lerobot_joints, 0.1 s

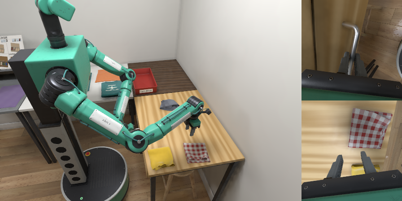R joints 52 22 -43 68 46 -100 17, 710 -231 940, -1 -1 -100, 17 -99 0, 44. L joints 51 6 -124 94 9 -81 34, 390 -22 711, 59 2 -81, -81 -2 -59, 12. Torso joints 763. Base. Camera 369 -907 1739, 12 78 -62, 99 -16 -1
{"right_j1.pos": 51.9, "right_j2.pos": 21.8, "right_j3.pos": -43.5, "right_j4.pos": 68.0, "right_j5.pos": 45.8, "right_j6.pos": -100.2, "right_j7.pos": 17.5, "right_grip.pos": 40, "left_j1.pos": 50.8, "left_j2.pos": 6.3, "left_j3.pos": -124.4, "left_j4.pos": 93.5, "left_j5.pos": 9.1, "left_j6.pos": -81.3, "left_j7.pos": 34.3, "left_grip.pos": 11, "t1.pos": 763.3, "forward.pos": 0.0, "left.pos": 0.0, "turn_left.pos": 0.0}

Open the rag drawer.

{"right_j1.pos": 51.9, "right_j2.pos": 21.8, "right_j3.pos": -43.5, "right_j4.pos": 68.1, "right_j5.pos": 45.8, "right_j6.pos": -100.3, "right_j7.pos": 17.5, "right_grip.pos": 40, "left_j1.pos": 50.5, "left_j2.pos": 6.3, "left_j3.pos": -124.6, "left_j4.pos": 93.8, "left_j5.pos": 9.0, "left_j6.pos": -81.7, "left_j7.pos": 34.2, "left_grip.pos": 0, "t1.pos": 763.2, "forward.pos": -0.1, "left.pos": -0.1, "turn_left.pos": 0.0}
